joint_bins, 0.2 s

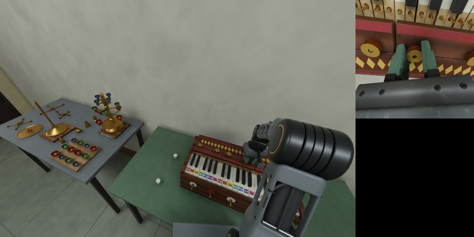R joints 25 25 108 0 48 157, 452 -185 196, -1 0 -100, 3 100 0, 23. Torso joints 472. Base. Camera 26 171 792, 78 4 -62, 5 -100 0

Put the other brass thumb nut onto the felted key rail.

128 128 129 128 127 131 104 128 128 128 128
